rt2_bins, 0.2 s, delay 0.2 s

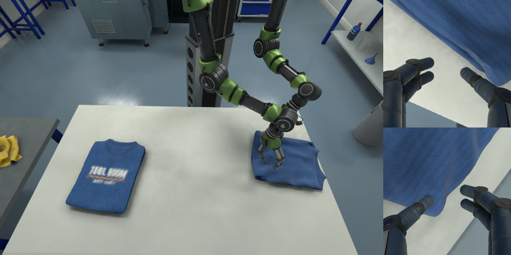R 561 -79 884, 56 -14 -81, 82 19 54, 38, tips 0 -28 146, 12 27 147, -12 27 147. L 431 121 884, 4 11 -99, -16 -98 -11, 38, tips 0 28 146, 12 -27 146, -12 -27 147. Base. Camera 695 -581 1677, -50 29 -81, 50 87 0

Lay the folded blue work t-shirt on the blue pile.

0 128 123 125 126 144 151 178 128 128 128 128 128 128 128 128 128 123 115 126 127 127 113 179 128 128 128 128 128 128 128 128 128 128 128 128
